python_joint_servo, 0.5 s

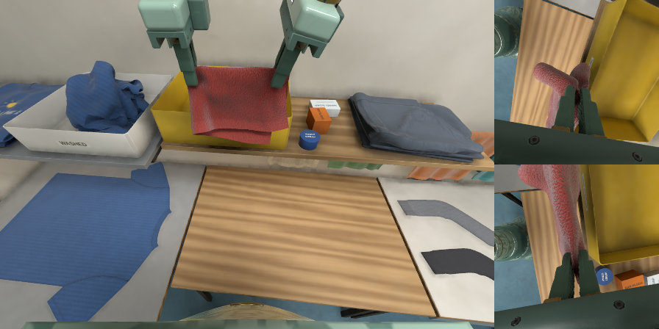R joints 118 28 -88 96 -101 101 -52, 438 -53 674, 18 25 -95, 98 -1 19, 8. L joints 127 25 -100 92 -102 111 118, 445 98 674, 17 0 -99, 99 -2 17, 7. Torso joints 538. Base. Head 0 48. Camera 98 0 824, 67 0 -74, 0 -100 0
right.servo_j([2.063, 0.487, -1.537, 1.675, -1.761, 1.769, -0.901])
right.gripper.move(0.008)
left.servo_j([2.220, 0.437, -1.745, 1.604, -1.780, 1.931, 2.059])
left.gripper.move(0.007)
torso.move(0.538)
base.move(0.000, 0.000, 0.000)
head.move(0.000, 0.838)

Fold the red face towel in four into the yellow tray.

right.servo_j([2.096, 0.413, -1.553, 1.573, -1.808, 1.754, -0.903])
right.gripper.move(0.006)
left.servo_j([2.236, 0.446, -1.763, 1.521, -1.816, 1.899, 1.954])
left.gripper.move(0.004)
